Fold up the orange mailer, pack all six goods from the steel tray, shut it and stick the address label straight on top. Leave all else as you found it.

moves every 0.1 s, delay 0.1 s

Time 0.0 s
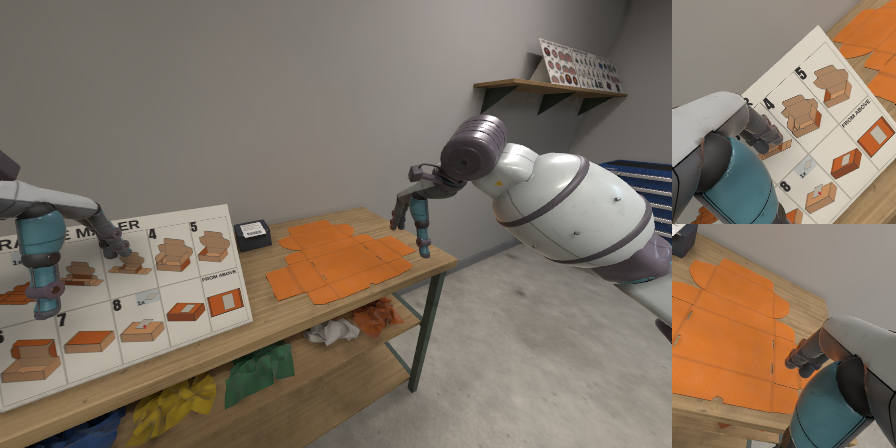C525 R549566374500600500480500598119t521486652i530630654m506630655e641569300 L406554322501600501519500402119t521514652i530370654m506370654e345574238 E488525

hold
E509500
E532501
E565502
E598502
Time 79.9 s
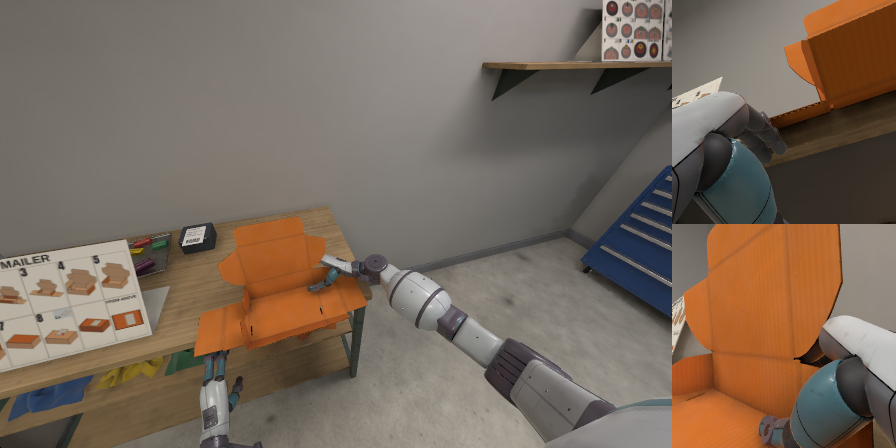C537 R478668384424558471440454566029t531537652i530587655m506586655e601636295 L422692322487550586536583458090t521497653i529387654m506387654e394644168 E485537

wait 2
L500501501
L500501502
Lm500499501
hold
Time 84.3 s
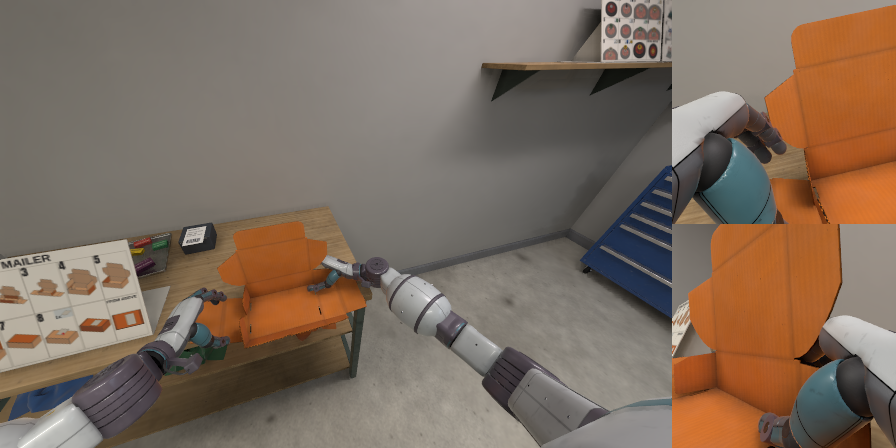C537 R479668384422558477441446560028t533539652i530588655m506586655e600639291 L426641337521588543535535413090t521497653i530387655m506386654e351609203 E485537

L496500536496498507500
L493502531
L491503527
L491504525
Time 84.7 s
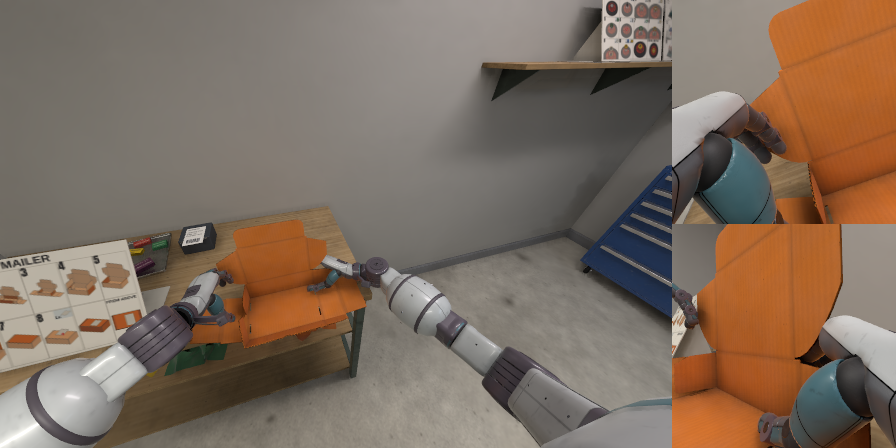C537 R478668384422558477441446561028t533539652i530588655m506586655e600639291 L424641351513591539534533412090t521497653i530387655m506387654e355614216 E485537

L491503525e502500515
L492503522
L494502513
L498501500
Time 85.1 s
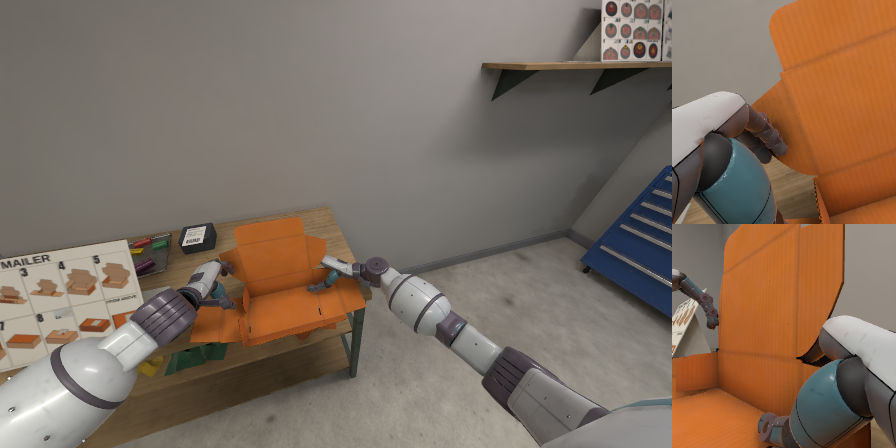C537 R478668384422558477441446561028t534538652i530589655m506586655e599639291 L421642361512591539534533412089t521497653i530389655m506387654e356615221 E485537

L501499477502500497500
L503499456504501494500i500497499
L503501446506502493500i500498500e484481442
L502502446508502492500i501500500e484474441
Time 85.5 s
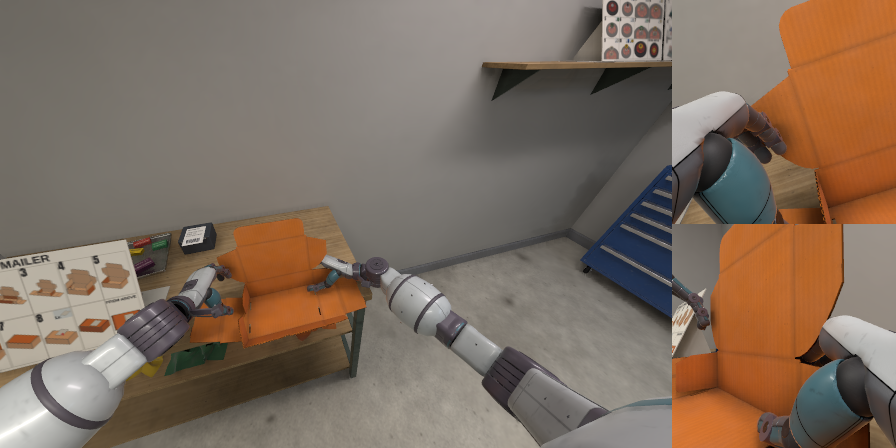C537 R478668384422558477442446561028t533539652i530589655m506586655e599639291 L422642348518589542535535413090t521497653i530387654m506387654e352610204 E485537

L500507452509502490500i500501500e485467444
L499510457511502489500e487464450
L498512462511502489500e491468457
L498513466511502489500e497477463
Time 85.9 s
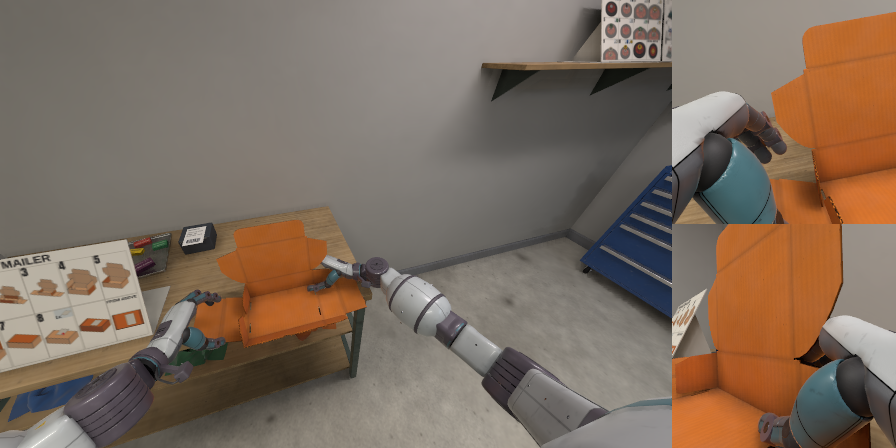C537 R478668384422558477442446561028t533539652i530588655m506586655e600639291 L422644328530578554538542418090t521497653i530387654m506387654e346596183 E485537

L497512470511502490500e502486466
L498513472510503491500e505492470
L499510482506502494500e504497481
L500504494
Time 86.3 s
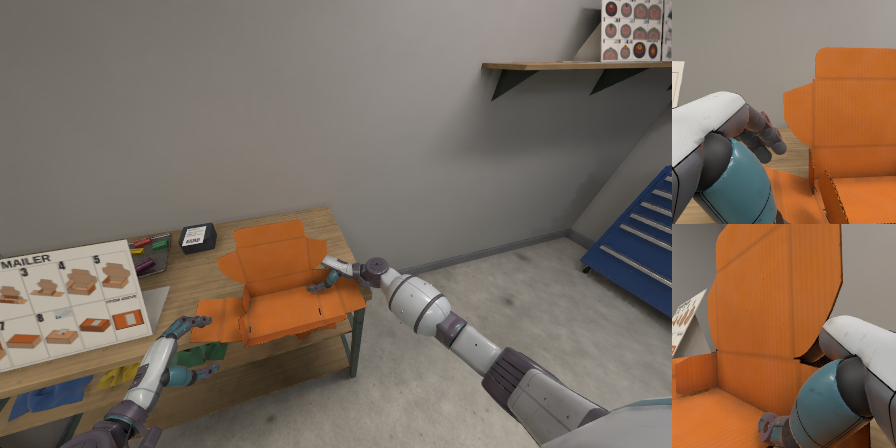C537 R478668384422558477442446561028t533539652i530588655m506586655e600639291 L421648316542565564542549423090t521497653i530387654m506387654e347592171 E485537

hold
hold
hold
L502521488503497505500
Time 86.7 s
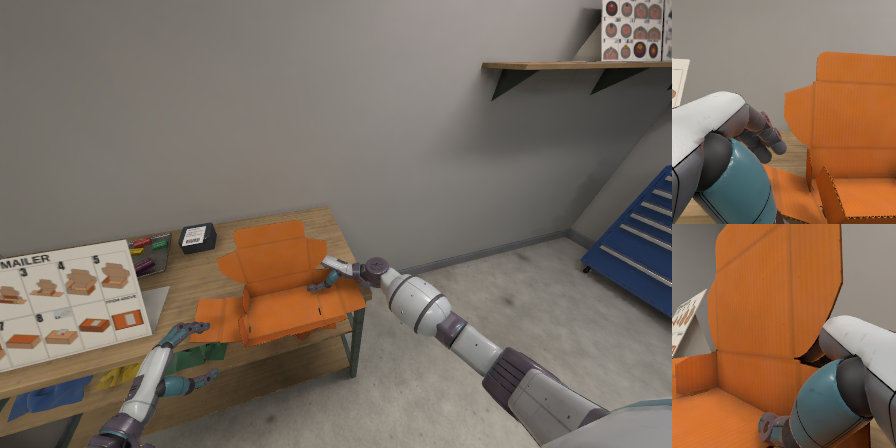C537 R478668383422558477442446560028t533539652i530588655m506586655e600639291 L421648315542564565542549424090t521497653i530387654m506387654e348592170 E485537

L504541479507494510500e530538472
L506552480509491512500e543554471
L505551491510488514500e549559479
L504550502509487514500
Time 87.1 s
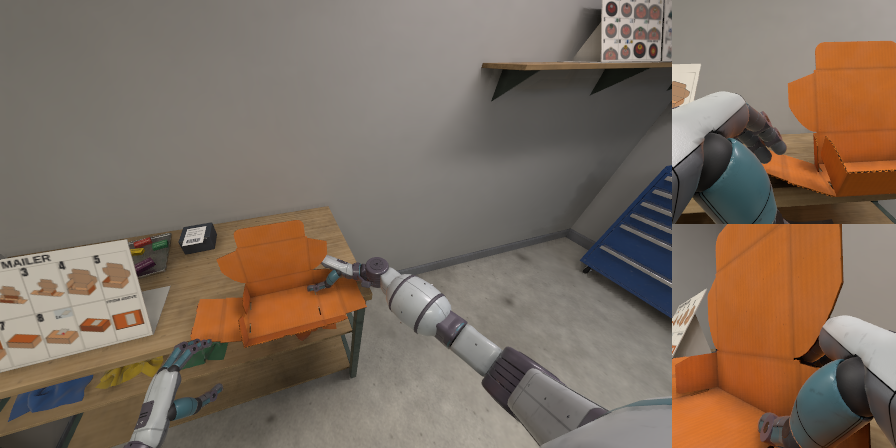C537 R479668384422558477442446561027t533539652i530588655m506586655e600639291 L422665309526561575541563434090t521497653i530387654m506386654e364612160 E485537

L503544511508487513500
L500530521505490511500
L495513530503492507500
L494500532500493503500
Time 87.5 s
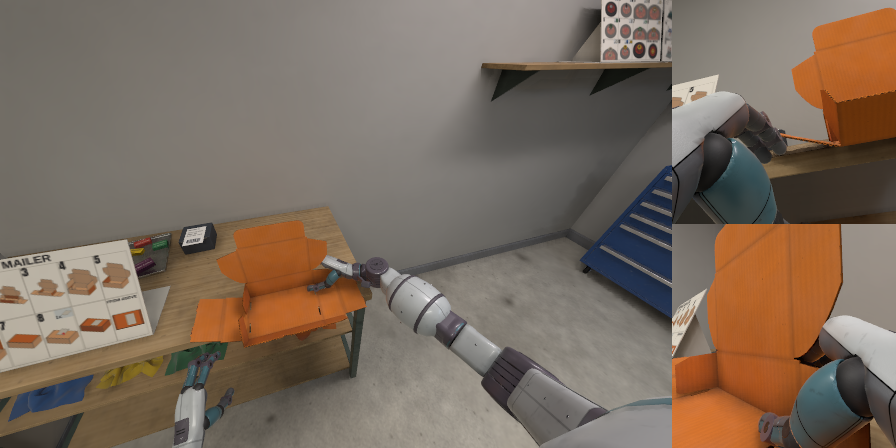C537 R478668384422558477442446560028t533539652i530588655m506586655e599639292 L421680318500554584538577450090t521497653i530387654m506386654e381632163 E485537

L498493527498494499500
L504481518494495491500e507509507
L510470512489496485500e498501505
L513467508485498486500i501499500e487495511
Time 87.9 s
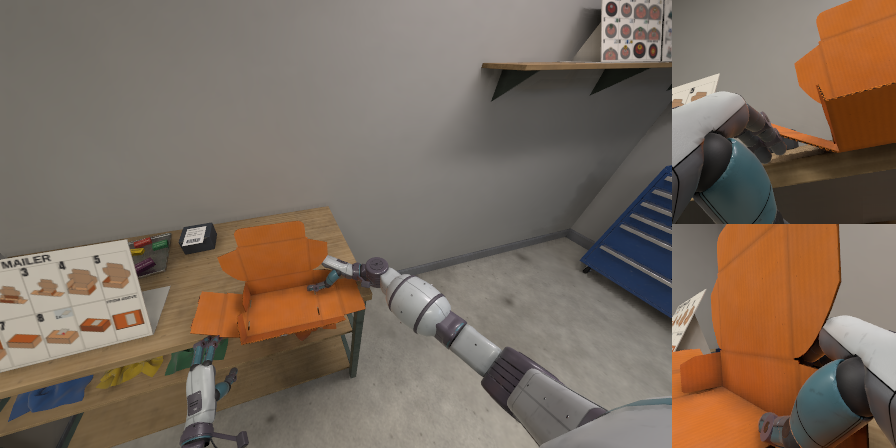C537 R478668384422558477442446561027t533539652i530588655m506586655e599639291 L422673326500561579551568447089t521497653i529389654m506386654e385637167 E485537

L514469507483499490500i501498500e479492521
L515473506481500495500i501497500e475492531
L515473507482501499500e479495538
L517476512490500502500i501497500e497508534
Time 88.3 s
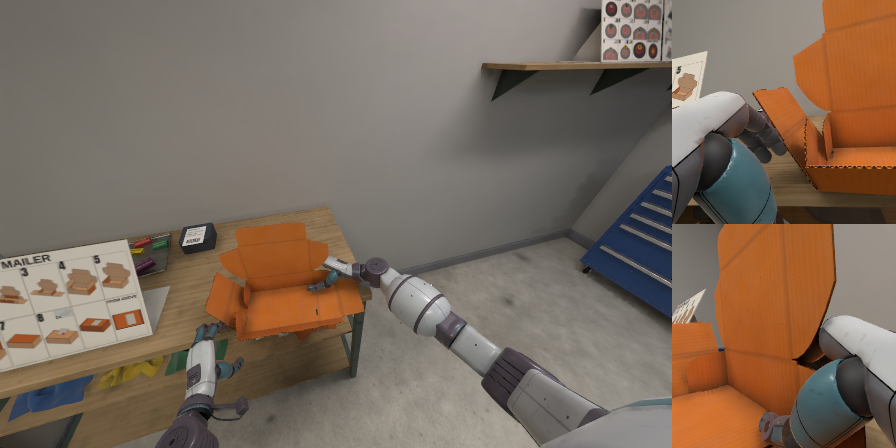C537 R478668384422558477442446561027t532540651i530588655m506586655e600640291 L428662327506577563557549434090t521497653i529388655m506386654e377634179 E485537

L519478518500498504500e514519528
L514481524507503508500
L507484528510510511500
L505490524508515511500i501500500
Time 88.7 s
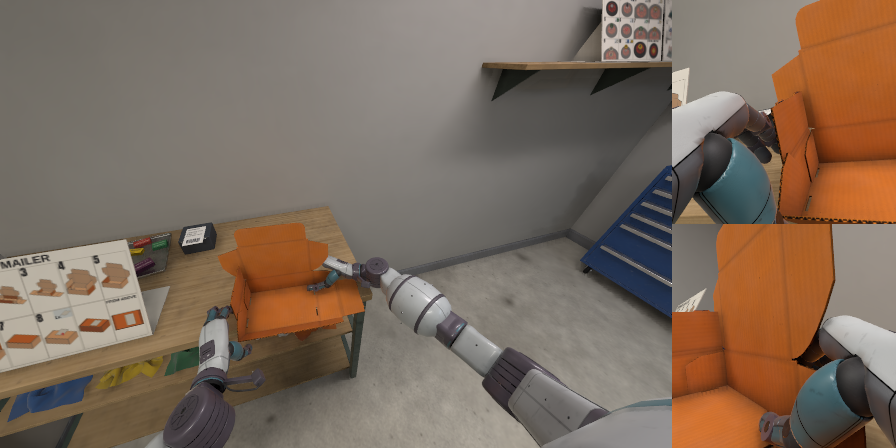C537 R478668383422558477442446561027t532540651i530588655m506586655e599639291 L434653335501576565550555434091t521497653i530385655m506386654e379639188 E485537

L509495517503518511500
L511499512496518510500i501501500e468474523
L512501511490516508500e467471532
L511503512485513507500i501502500e472473539
